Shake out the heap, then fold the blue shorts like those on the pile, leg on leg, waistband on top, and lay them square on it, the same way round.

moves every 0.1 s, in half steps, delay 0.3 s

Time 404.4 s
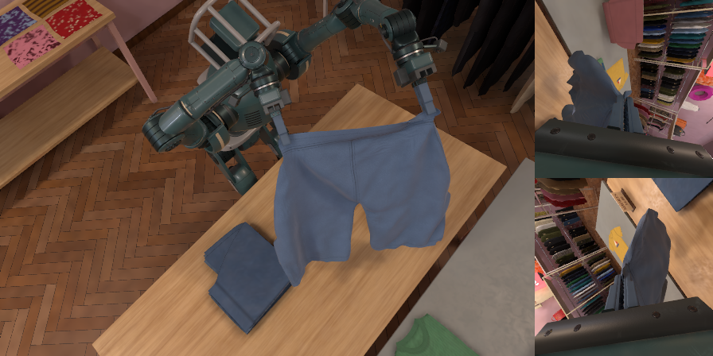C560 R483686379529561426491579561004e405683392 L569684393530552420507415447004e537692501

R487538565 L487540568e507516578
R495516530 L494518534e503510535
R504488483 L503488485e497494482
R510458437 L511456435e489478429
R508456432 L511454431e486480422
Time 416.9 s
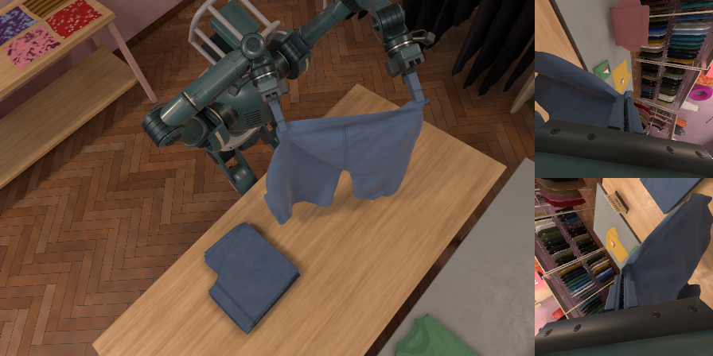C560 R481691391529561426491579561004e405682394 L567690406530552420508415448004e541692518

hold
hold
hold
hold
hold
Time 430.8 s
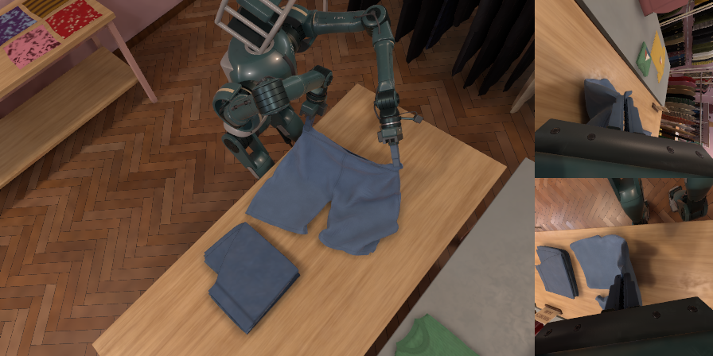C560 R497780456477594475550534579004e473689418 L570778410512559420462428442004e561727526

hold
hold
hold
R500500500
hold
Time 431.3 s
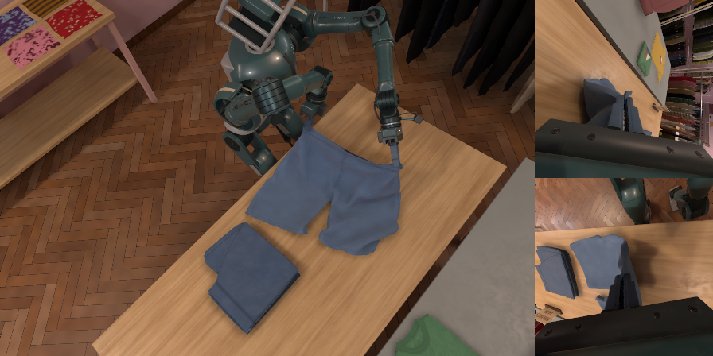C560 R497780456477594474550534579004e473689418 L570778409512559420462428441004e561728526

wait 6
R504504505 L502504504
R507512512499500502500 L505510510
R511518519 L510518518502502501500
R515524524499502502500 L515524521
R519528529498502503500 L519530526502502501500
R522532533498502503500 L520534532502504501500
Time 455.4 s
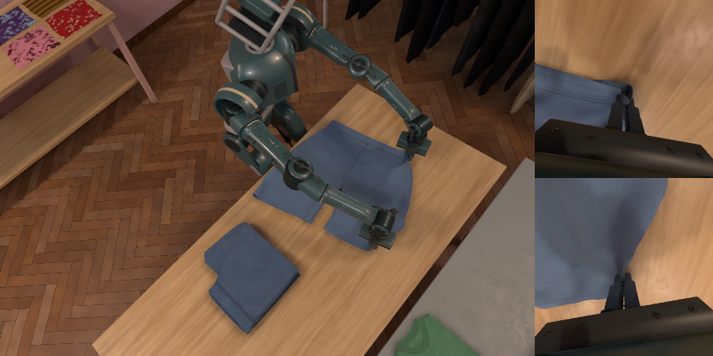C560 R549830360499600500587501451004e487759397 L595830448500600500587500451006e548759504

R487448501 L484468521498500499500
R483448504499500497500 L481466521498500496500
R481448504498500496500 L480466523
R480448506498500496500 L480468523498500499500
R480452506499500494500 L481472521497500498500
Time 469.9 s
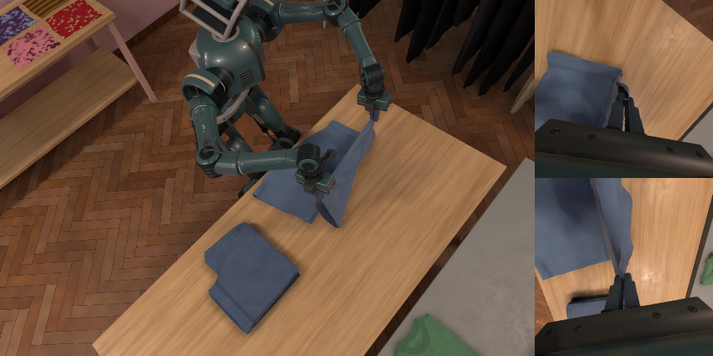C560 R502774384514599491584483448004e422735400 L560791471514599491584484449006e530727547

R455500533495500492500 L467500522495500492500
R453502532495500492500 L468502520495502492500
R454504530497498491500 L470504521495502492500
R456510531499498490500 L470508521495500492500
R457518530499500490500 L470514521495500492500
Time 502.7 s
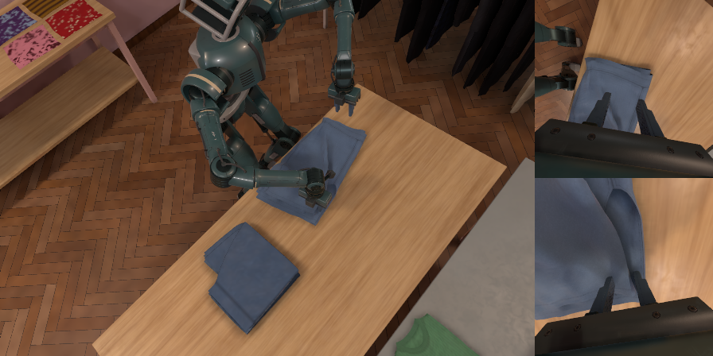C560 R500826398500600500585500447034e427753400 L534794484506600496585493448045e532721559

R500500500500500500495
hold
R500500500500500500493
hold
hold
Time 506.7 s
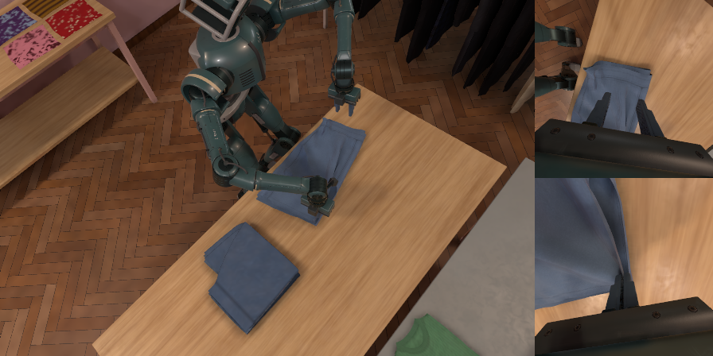C560 R502824389500600500585500448002e429753401 L534794484506600496585493448045e532721559

hold
hold
hold
R499500497
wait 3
R500502500500500500514
R500504500500500500529
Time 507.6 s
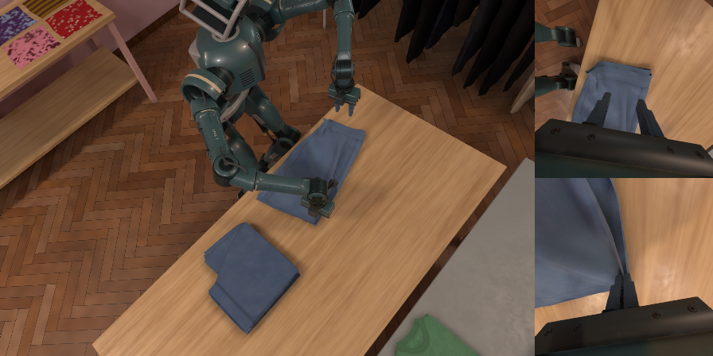C560 R502824388500600500585500448002e430753401 L534794484506600496585493448045e532721559

R500500500
R501492498500500500519
R505480496
R510470495500500500510
R517460496500496500500
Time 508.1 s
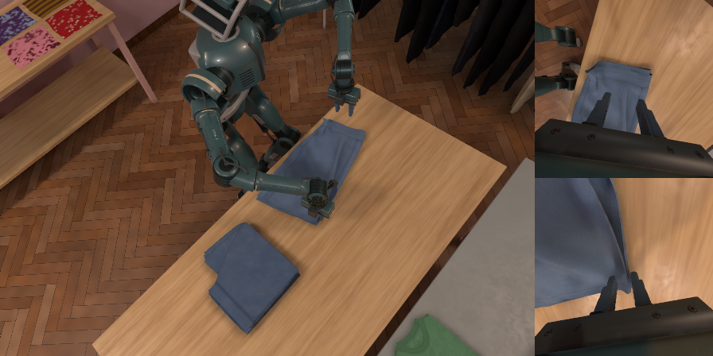C560 R502825388500600500585500448030e430753401 L534794483506600496585493448045e532721559

R516452501500490500500
R513450509500480500500
R508452517502470501500
R505454525500466500500
R502458530500466500500
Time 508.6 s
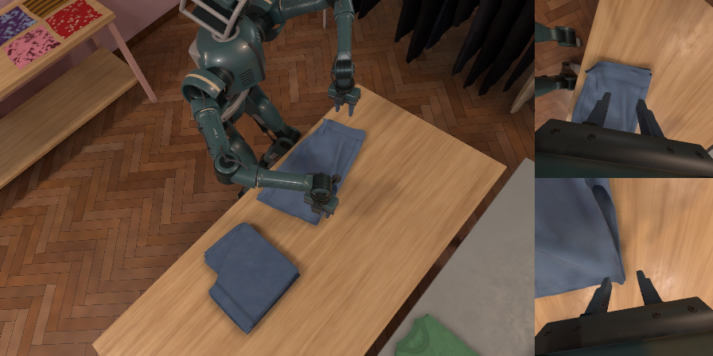C560 R505814387500600500588500452044e432750401 L534794484506600496585493448045e532721559

R498462532500466500500
R496466536502464501500
R497468538502464501500e496480500
R497470538500466500500
R498474539500466500500
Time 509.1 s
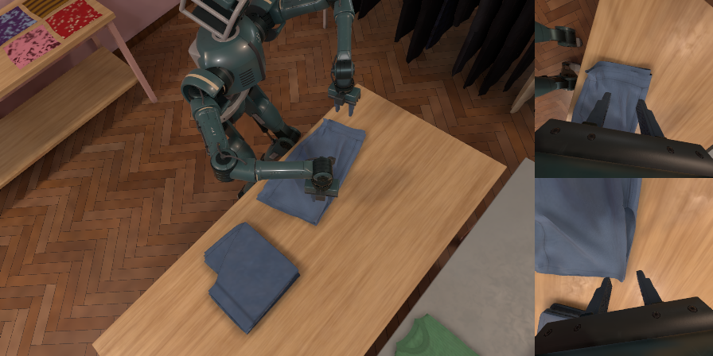C560 R506802395500600500599500483044e431745401 L534794484506600496585493448045e532721559

R498476539501466498500
R501478539502466501500
R502478537502466501500
R505478537500466500500
R504480538500466500500
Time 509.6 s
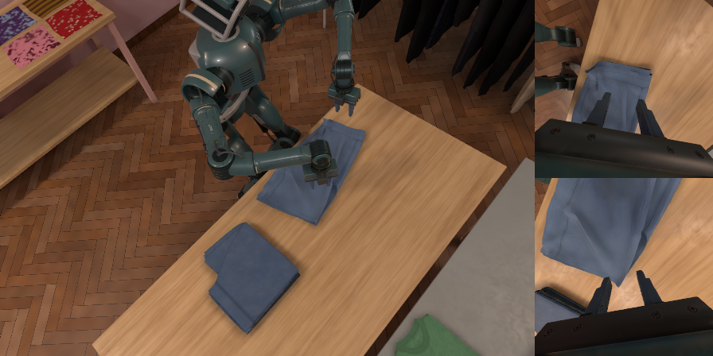C560 R505795406501600500599499517044e430741401 L534794484506600496585493448045e532721559

R506482539500466500500
R507482540500466500500
R507482540500466500500
R507484540502466501500
R509486541502466501500
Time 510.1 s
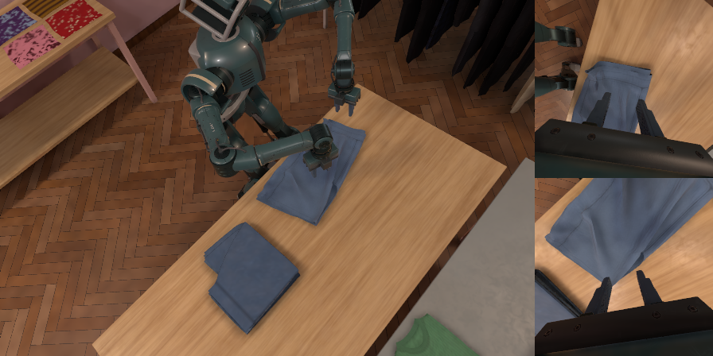C560 R506789417500600500587500549044e432739402 L534794484506600496585493448045e532721559

R509488541501466498500
R508490539501468498500
R507492533500474500500
R505496525500480500500
R505498518500486500500
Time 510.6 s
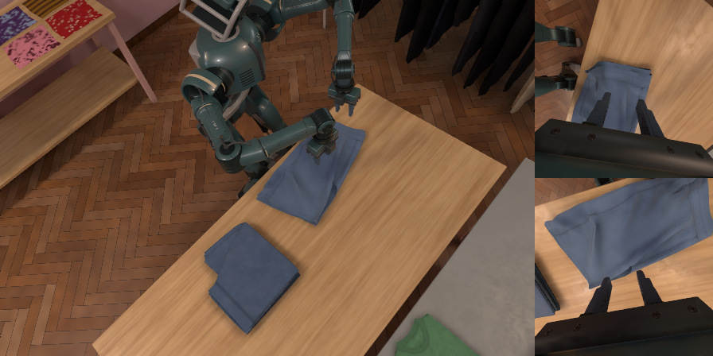C560 R509785428500600500567499574044e437737404 L534794484506600496585493448045e532721559

R501500510
R501500503
hold
hold
R496502500500494500496 L504500500502496501495
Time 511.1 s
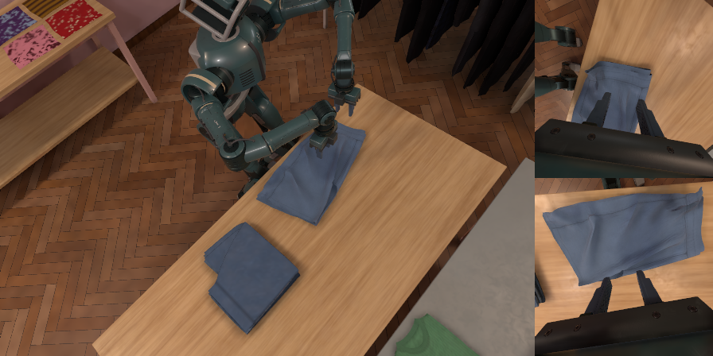C560 R510784434500600500556500583044e440737406 L534794484506600496585493448045e532721559

R492502502500486500500 L512500500502492501500
R491500503500480500500 L518502502502488501500
R488500504498474499500 L522504502501482503500
R486502507498468499500e491494496 L527504503502478504500
R485504509498464499500 L528504504502476504500
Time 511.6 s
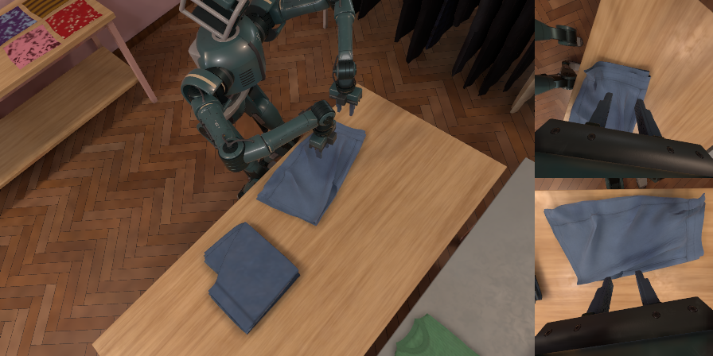C560 R509784434500600500550500587040e440737405 L536794484505600497587494452040e532722558

R484504511498464499500 L528504504502474504500
R484504511498462499500 L531506503502474504500
R485504512498462499500 L529506502503474502500
R487506513498462499500 L525506502503474502500
R487506513498462499500 L523506501502474504500
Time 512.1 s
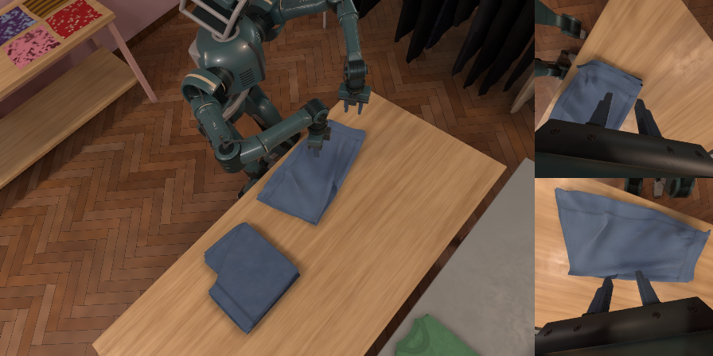C560 R505785436502600498520501598040e437737404 L544795485502600500596498473040e533724558

R489506514497464501500 L523506501502476504500
R489506514497464501500 L521504501502476504500
R489506514498462499500 L519506500502474504500
R490508515500462500500 L517508499502474504500
R489508517500462500500 L514508497502474504500
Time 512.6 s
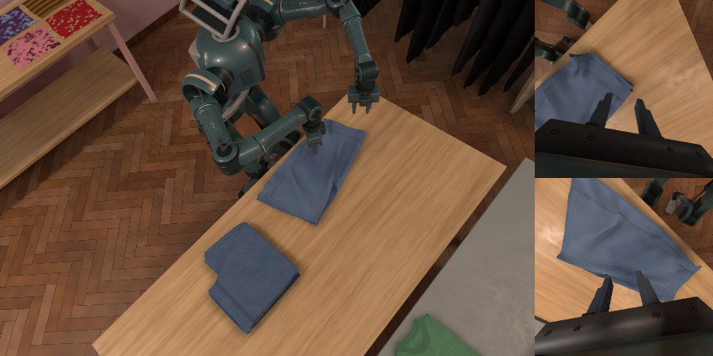C560 R501787440503600497483504599040e435738403 L550797485498600503600502497040e533726555

R489508517498462499500 L511506498503474502500
R489506517498464499500 L508506498503476502500e496502483
R491506518498464499500 L506508494502476504500
R491508518496462500500 L504506493503478502500
R493510519496462500500e507494504 L503508495503480502500
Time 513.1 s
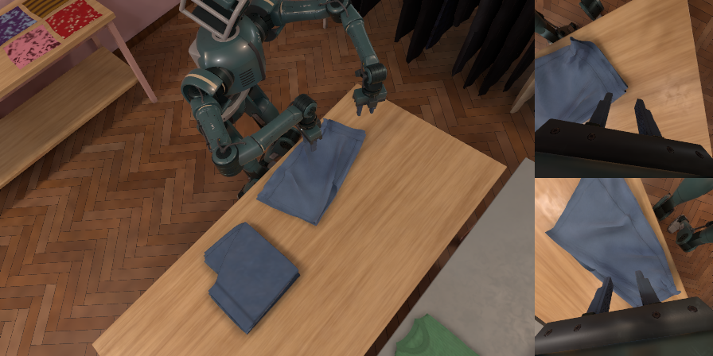C560 R498789444505600497449505586040e434739403 L554799485494600504597505522040e532729552

R495510523496464500500 L503508495503480502500
R498508525496464500500 L502510494504480500500
R499510528496462500500 L503510492504480500500
R502512530496462500500 L503510495503480502500
R504514531496464500500 L503512495503482502500
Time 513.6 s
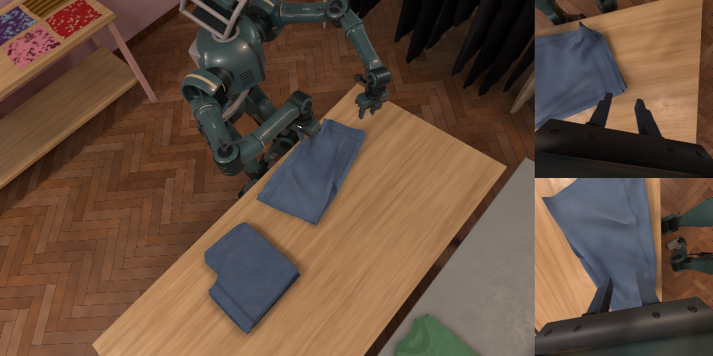C560 R496791450507600495422509562040e435739403 L555801483491599506591506542040e531731548

R506514532496464500500 L502512494504482500500
R508512531496462500500 L500512493504480500500
R509514534496462500500 L500512496503480502500
R511516535496464500500 L502512497503480502500
R513516535496464500500 L500512496504480500500
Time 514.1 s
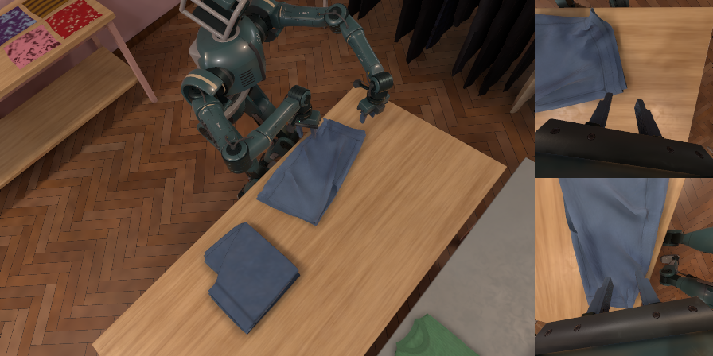C560 R497795458510599493405512529040e441740406 L556804481488599508581505558040e530734544

R513514535496464500500 L500512496504480500500
R513514535494462498500 L499512497503480502500
R516516534494462498500 L499512497503482502500
R517518532496464500500 L499510497504482500500
R517518532494464501500 L497510498504484500500
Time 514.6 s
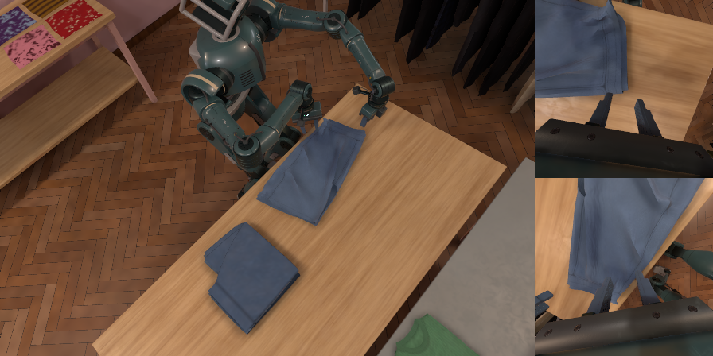C560 R500799468513599492401513493040e449742410 L556807480485598509568504573040e529737540

R517518532493462500500 L498510499502488501500
R522518533493462500500 L497512501502492501500
R523520534493464500500 L497510501502494501500
R528520534493464500500 L498510499502494501500
R529522536493464503500 L498510499502494501500
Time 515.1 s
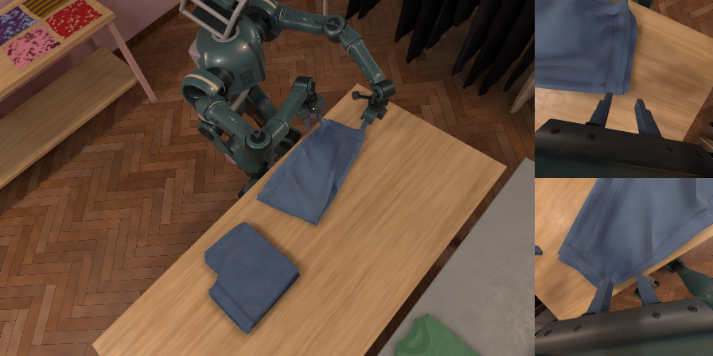C560 R505804477516598491410511458040e458744417 L556810480483598509556502583040e528740538

R531524537492464502500 L496512500503494499500
R534524539493462500500 L496512500503494499500
R534522539493464500500 L496510500502494501500
R533522533494468501500 L494508501502494501500
R529520528494472501500 L496506502502494501500
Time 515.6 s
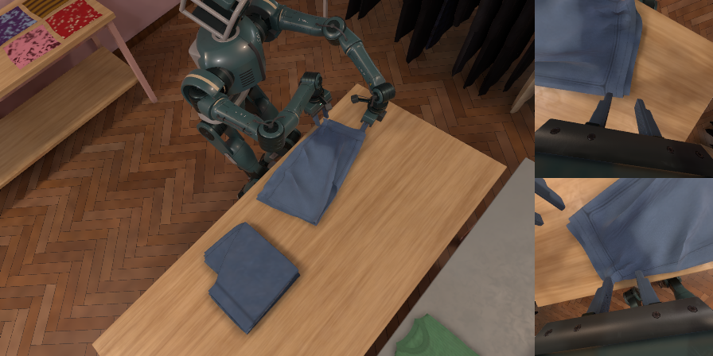C560 R514810487518598490430505428040e467746427 L555813480482598510551501586040e528742537

R523516524496478500500 L497506501
R515510517498486499500 L497504501500498500500
R507504507500492500500
R502500501500498500500
R500500500 L501500498
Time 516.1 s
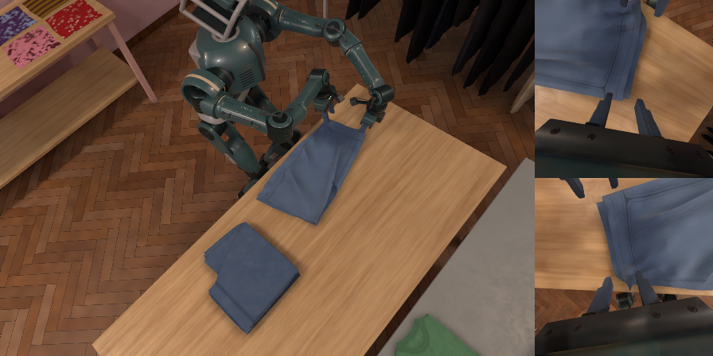C560 R522815496519598490452500412040e474748437 L554815480480597511547500588040e528743537

hold
hold
R503506499 L499508502502500501500
R508514498498500499500 L499516502
R512524496498500496500 L499524502502500504500
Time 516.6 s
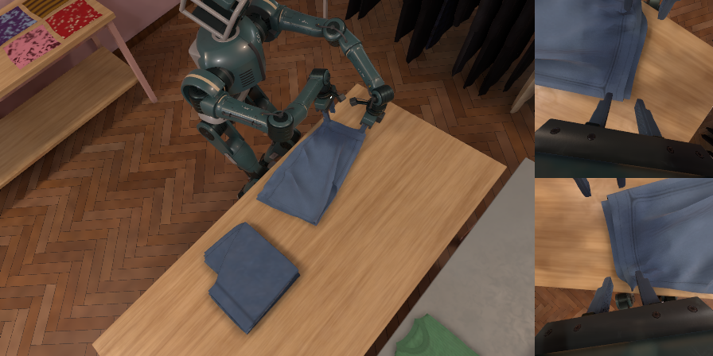C560 R522816496520598490454500411040e474749438 L554815480480598510547500588040e528743537

R515530495498500496500 L500530504501500506500
R517532496498500496500 L498532503502500504500
R517530496499500494500 L498532503502500504500
R512524496498500496500 L498526503
R509518497 L499518502501500503500
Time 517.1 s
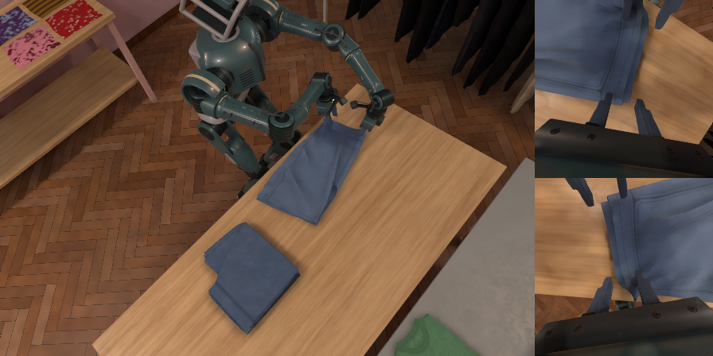C560 R525821495522597488454500411040e475751439 L553821480477597512547500588040e527748535

hold
hold
R500500500
hold
hold
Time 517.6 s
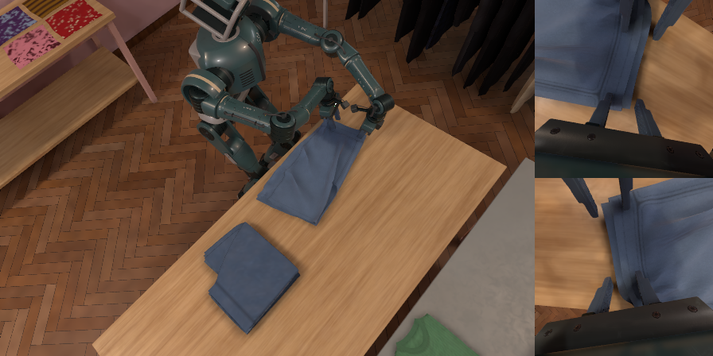C560 R528826494524596487454500411040e476754441 L553826481475596513547500588040e525753533

R500502500 L500502500
R500504500 L500504500
R500504500 L497506501
R503504499 L497506501
R503506499 L500504500
L500506500
R501504498 L497506501
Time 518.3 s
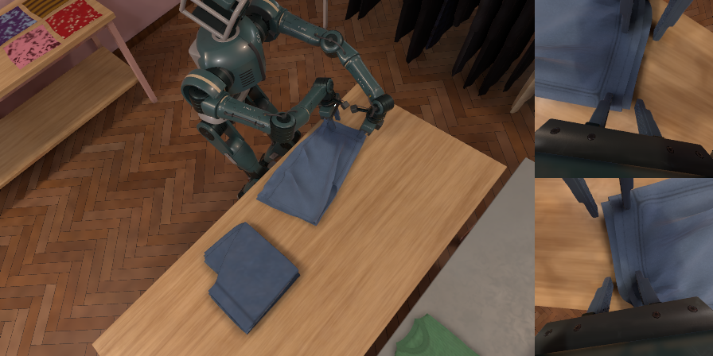C560 R528827494524596487454500411040e476754441 L553827481475596513547500588040e525753533

R501506498501502498500 L499506502
R501506498 L499504502
R500504500500500500495 L497504501500500500495
R502506501 L499504502
R502506501
